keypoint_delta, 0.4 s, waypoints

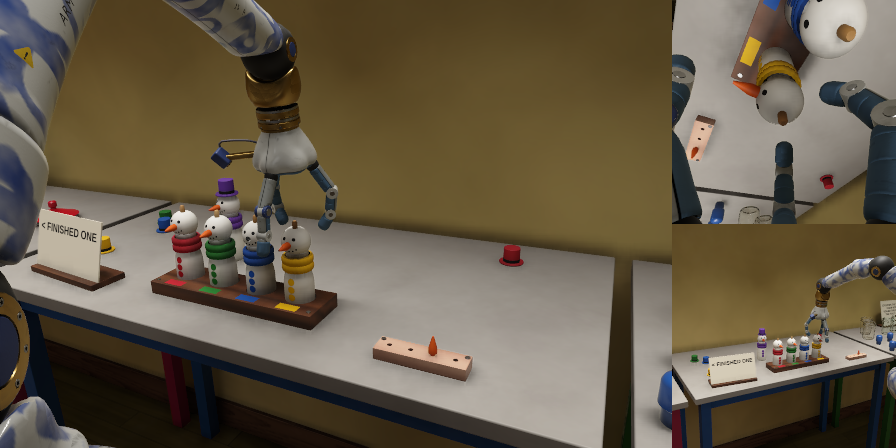R -72 247 755, 7 99 10, 47 -12 87, 95, tips 0 -83 146, 36 21 147, -37 21 147. Base. Camera 392, -1 31 95, 100 4 0

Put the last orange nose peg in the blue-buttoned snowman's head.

R506478496512498523487504476t500523501i490494500m510494500 B500500500
